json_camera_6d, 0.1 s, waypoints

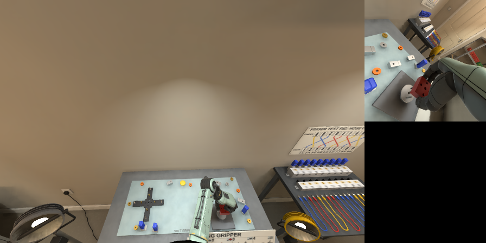R 263 543 824, 0 91 42, 100 -1 2, 51, tips 20 20 149, 31 90 150, 9 90 150, -14 51 67. Base. Camera 1069, 0 -80 -60
{"arm": {"position": [0.263, 0.543, 0.824], "rotation": [-0.021, -0.417, 0.908, 1.000, -0.009, 0.018], "gripper": 0.051, "thumb": [0.020, 0.020, 0.149], "index": [0.031, 0.090, 0.150], "middle": [0.009, 0.090, 0.150], "ring": [-0.014, 0.051, 0.067]}, "base": [0.000, 0.000, 0.000]}

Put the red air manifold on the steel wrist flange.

{"arm": {"position": [0.264, 0.545, 0.827], "rotation": [-0.023, -0.417, 0.909, 1.000, -0.013, 0.020], "gripper": 0.036, "thumb": [0.021, 0.039, 0.145], "index": [0.030, 0.080, 0.149], "middle": [0.008, 0.081, 0.147], "ring": [-0.014, 0.051, 0.067]}, "base": [0.000, 0.000, 0.000]}
